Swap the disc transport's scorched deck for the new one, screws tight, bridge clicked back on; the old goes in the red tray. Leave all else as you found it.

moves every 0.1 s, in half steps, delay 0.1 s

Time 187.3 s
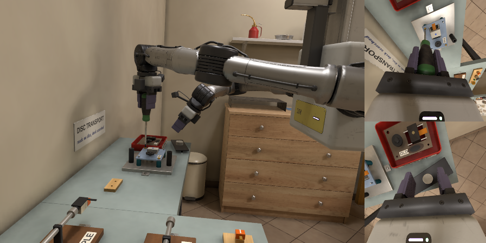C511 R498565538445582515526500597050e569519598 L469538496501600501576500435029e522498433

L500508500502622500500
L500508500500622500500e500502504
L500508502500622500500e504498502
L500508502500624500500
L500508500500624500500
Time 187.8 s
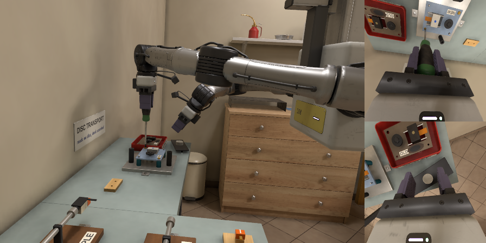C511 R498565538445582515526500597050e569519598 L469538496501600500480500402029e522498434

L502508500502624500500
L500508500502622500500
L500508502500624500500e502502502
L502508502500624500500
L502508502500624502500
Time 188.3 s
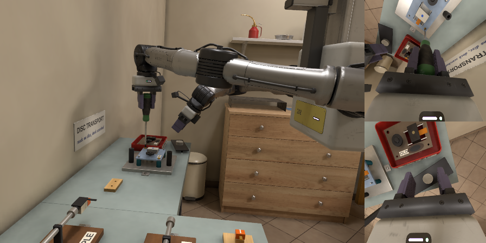C511 R498565538445582515526500597050e569519598 L469538496501600499404501474029e522499434

L502508500502624500500
L500508500502624500500e496500496
L500508502500622500500
L502508502500622500500
L502508502500624500500
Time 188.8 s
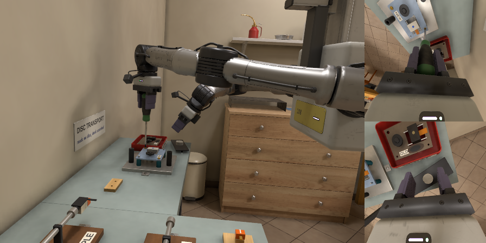C511 R498565538445582515526500597050e569519598 L469538496500600499433501574029e522499434

L502508500502624500500
L502508500502624500500e496502492
L502510500502624500500e496500492
L500510500500616500500e500502494
L500510500500574500500
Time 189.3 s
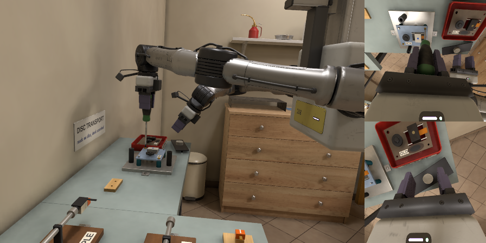C511 R498565537445582515526500597050e569519598 L470538496499600500536500593029e521499432

hold
hold
hold
L502502500500496500500
L502496500500484500500
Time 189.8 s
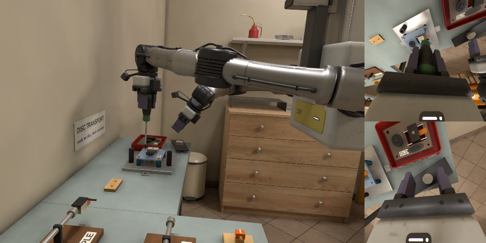C511 R498565538445582515526500597050e569519598 L470538496499600500563500578029e521499433

L500496500500444500500
L500496500500402500500
L500498500500382500500
L500500500500378500500e502494502
L498500500500378500500
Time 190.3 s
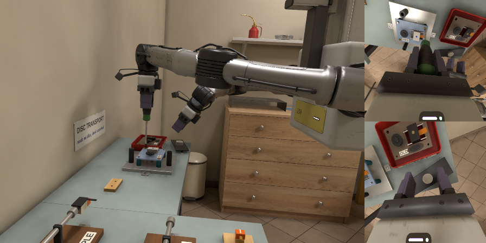C511 R498565538445582515526500597050e569519598 L470537496499600500496500600029e521499433

L500498500500376500500
L500498502500376500500
L500500500500378500500
L500500500500378500500e500496504
L500500500500376500500
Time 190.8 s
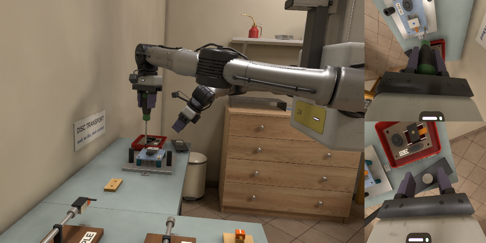C511 R498565538445582515526500597050e569519598 L470537496500600499408500540029e522499434

L500500500500376500500
L500500500500378500500
L500500498500378500500e498494500
L500500500500384500500
L498502500500418500500
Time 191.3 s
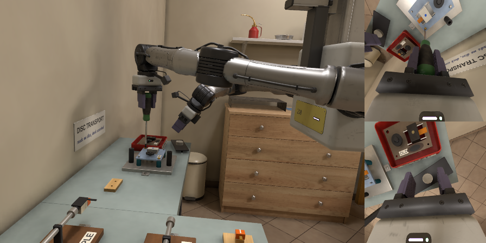C511 R498565538445582515526500597050e569519598 L470537496501600500424500435029e522498434

L500504500500456500500
L500508500500484500500
L500510500500504500500
L500510500500548500500
L500508500500594500500
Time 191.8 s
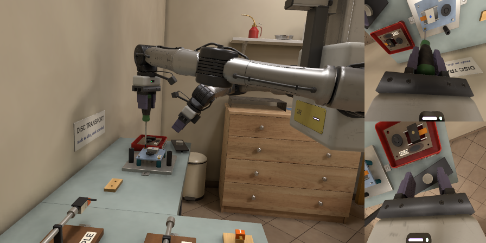C511 R498565538445582515526500597050e569519598 L469538496501600500441500419029e522499434

L502510500500618500500e498502500
L502510500500622500500e498498500
L502510500500624500500
L502510500500624500500
L502510500500624500500
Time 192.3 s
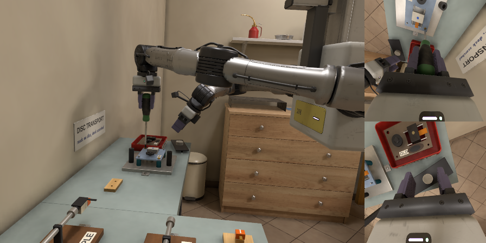C511 R498565538445582515526500597050e569519598 L469538496500600499401500510029e522498434

L500510500500624500500
L500510500500624500500e500500494
L502510500500624500500
L502510500500624500500
L502510500500624500500
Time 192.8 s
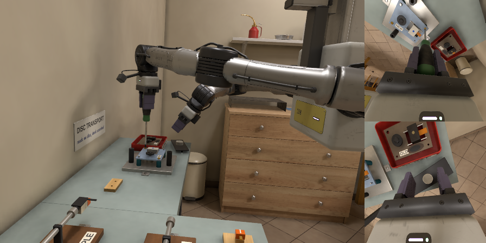C511 R498565538445582515526500597050e569519598 L470538496500600499464501593029e522499433

L502510500502626500500
L500510500502618500500e498502492
L500510500502578500500
hold
L502510500500512502500
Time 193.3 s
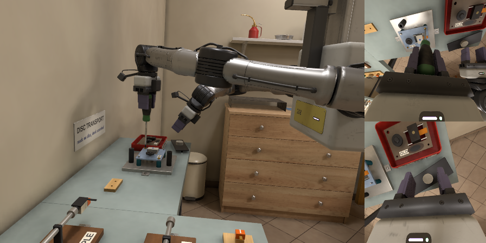C511 R498565538445582515526500597050e569519598 L470538496500600500547500588029e522499433

hold
hold
R502518500 L500508500500494500500
R500536500500500502500 L500506500500484500500
R500556500 L500500500502484500500
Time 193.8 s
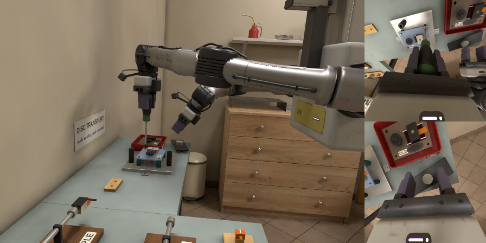C511 R498568538445582515526500597050e569520598 L470538496499600500545501589029e521499433

R500562500500502500460 L500492500
R500548500500502500460 L500482500
R500526500500500500460 L500474500
R500512502 L500466500
R500504500500500500460 L500458500
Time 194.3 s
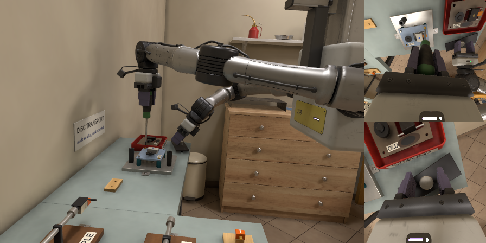C511 R498579538445582515527500596044e569525597 L470534496499600501540500592029e522498433

R500500500500500502460 L500462500
L500472500
R500500500500500500500 L500484502
hold
hold
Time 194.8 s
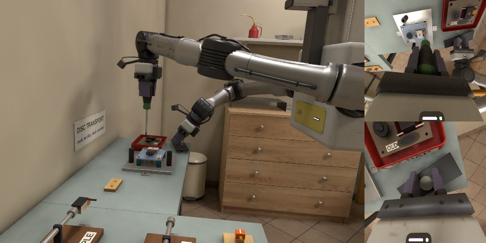C511 R498579538444582515527500596031e569525597 L470527496499600501540500592029e523493435

hold
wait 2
R500494500 L503500488504498500500
R500484500 L509500472508496500500
R500466494500494498500 L516502445518492499500
R497452488500486494500e498472504 L523502427526490499500e463516346
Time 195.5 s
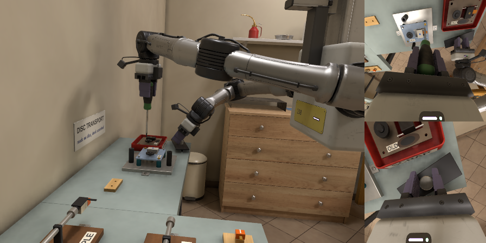C511 R498578538444582515527500596031e569525597 L471527493499600503539497592029e520494428

R497436478502476492500e494464502 L530500409532488497500e474522329
R497426468502466490500e490460500 L533500398534486494500
R490434452501458488500e475470489 L535500394536486492500
R481450437499452488500e465480484 L535498394536488492500
R470472419500450490500e447492468 L533498394536488492500
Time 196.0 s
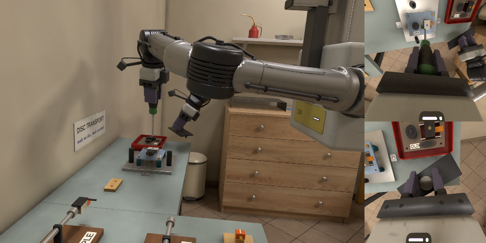C511 R497562531449586503502498600031e567516597 L478527470500595531528471591029e515501385

R464486410498452494500e436496457 L533500394536486492500
R464494402498452496500 L535498394536488490500
R464498402496450498500 L535498392538488488500
R462498402496450500500 L533498392538488488500
R462498404494450504500 L533498394536490488500
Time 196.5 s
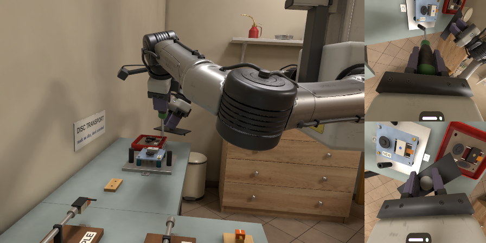C511 R488557507458588480458500591031e551516586 L488527442501580560515441579029e528514349

R462496402492452506500e445504442 L532496400534492490500e588532406
R464496404492452506500 L528496411530492491500e584524420
R464496410492456508500 L521498433524494491500e564512445
R468504419492460510500 L514500457516496493500e543506466
R475512441494470508500 L505500480e519502485
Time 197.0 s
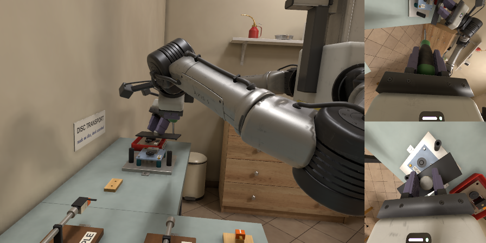C511 R478557481467585458423502564031e537517570 L495526418502560580503420560029e549522326

R484520463496480506500 L502500494502500500500e506502496
R493520482
R498518494498498502500
R500510500
R500504502500500500500
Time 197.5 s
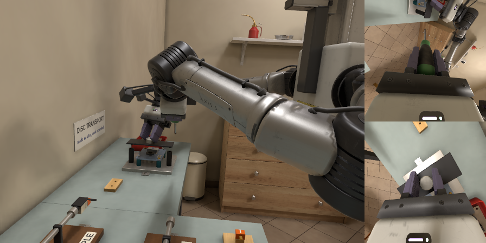C511 R474561472471582450414500551031e533522563 L496526415502558582502418558029e552523324

hold
hold
hold
R500504500502500500500
R498510500
R498510500
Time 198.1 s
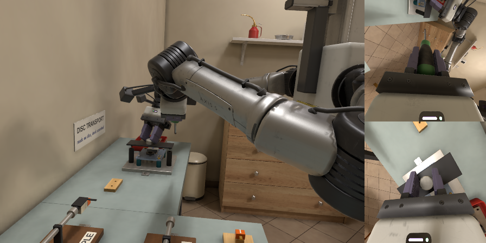C511 R475562472471582451414500551031e533522563 L496526415502558582502418558029e552523324

R500508500
R500510500
R500512500
R500510500
R500512500
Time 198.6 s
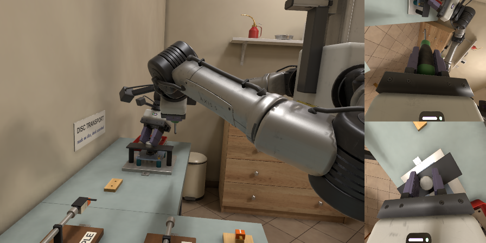C511 R474564472471582451414500551031e533523563 L496526416502558582502418558029e552523324

R498510500
R498508500
R498508500
R498508500502500500500
hold
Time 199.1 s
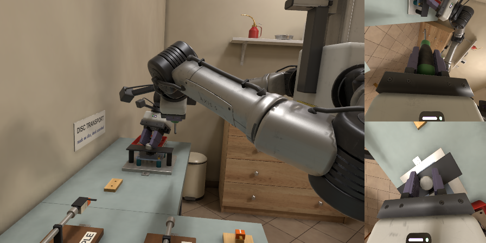C511 R474566472471582451414500551031e533524563 L496526416502558582502418558029e552523324

hold
R498514498
R498520496
R496524496
R496530494 L500498498
hold
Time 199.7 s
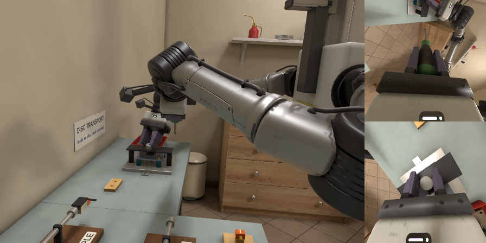C511 R474566472471583451414500551031e533524562 L496526416502558582502418558029e552523324

R496526496
R496516498
R498508500
R498500500
R500492502
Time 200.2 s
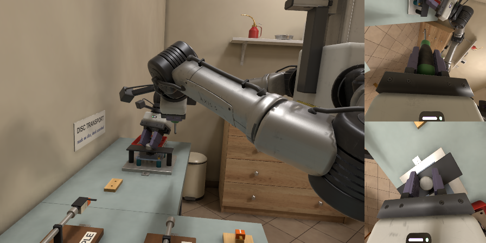C511 R474567472471583451414500551031e533524562 L496526415502558582502418558029e552523324

hold
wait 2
R500494502
R500496502500500500519
hold
hold
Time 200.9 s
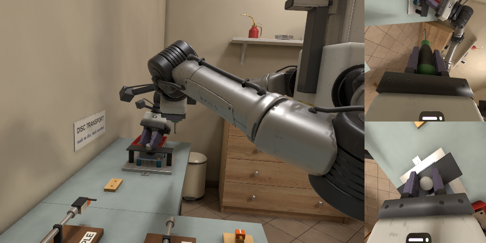C511 R474567472471583451414500551031e533524562 L496526415502558582502418558029e552523324

hold
hold
hold
R500500500500500500505
R500488500
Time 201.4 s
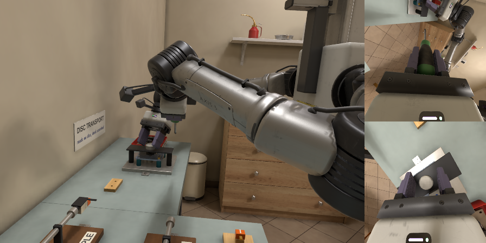C511 R474566472471583451414500551050e533524563 L496526416502558582502418558029e552523324

R502474504498498500500
R509456512492492502500
R517444521486486505500 L500500502
R526440533480480509500 L499502512
R534444541476474511500 L497506528
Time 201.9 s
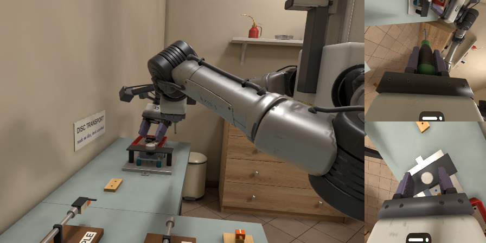C511 R476557474473579446411501546055e535522567 L496526415502558582502418558029e552523324

R538446544473472513500 L496512550
R540446540471472515500 L495516570
R543446524469474517500e550512548 L494520584
R544444506469476519500 L492520592
R544446488471478519500 L492522594
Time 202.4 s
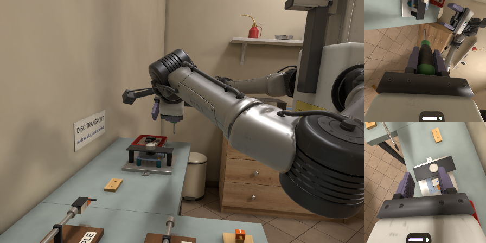C511 R486543484479560423403497524055e548524582 L495529430502558582502418558029e544525331

R541454478473482517500 L492522592e451510560
R531464479481488513500 L494520586e456502556
R519476485486492509500 L494516578
R508488492 L495512558
L498508538
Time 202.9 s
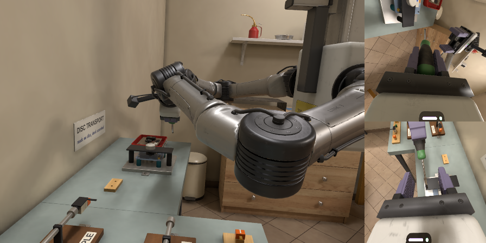C511 R495532480484540410402487512055e553528585 L493535453502558582502418558029e532528347

L499504516
hold
R500500500
hold
hold
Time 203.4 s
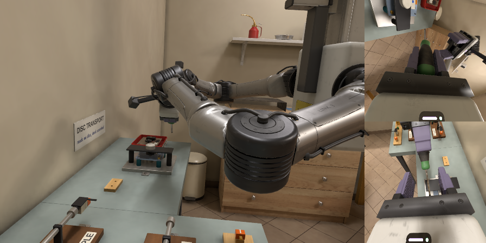C511 R496531480484539409402487511055e553529585 L493536458502558582502418558029e529528351

B500502505
B500509519
B501516534
B502518540
B502514533
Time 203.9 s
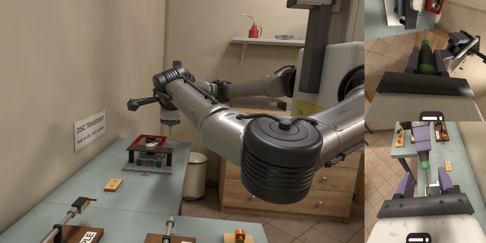C511 R494531468490539408401487505055e546529578 L493536446496558582498418558029e534528343

B501507516
hold
hold
hold
hold
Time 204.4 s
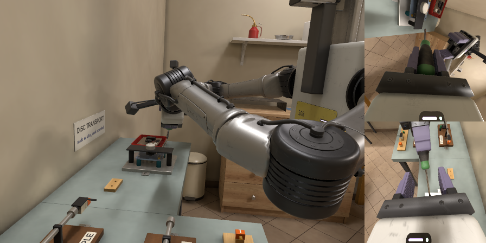C511 R493531460494539408401487501055e539529570 L493536439493558582495418557029e541528334

hold
hold
hold
hold
hold
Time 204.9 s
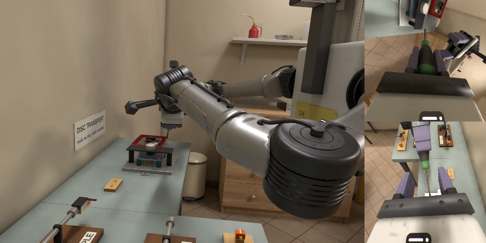C511 R493531460494539408401487501055e539529570 L492536438493558581495418557029e541528334

R499506488
R498514474
R497522454
R498528442
R498526442
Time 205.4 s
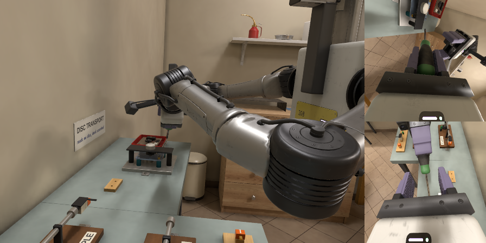C511 R493535453494539408401487500055e536530566 L492536438493558581495418557029e541528334

R497522454500500500460
R498514470500500500460
R499508484500500500460
R498504494500500500460
R500502498500500500460
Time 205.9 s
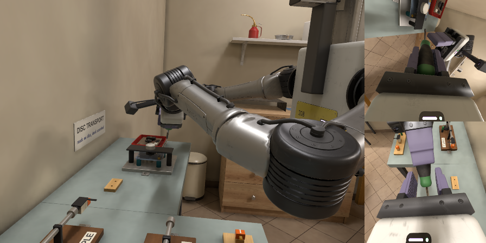C511 R492539443495539408401487500038e531533558 L492536438493558581495418557029e541528334

R500500500500500500467
hold
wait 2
L502500500500500500526
hold
hold
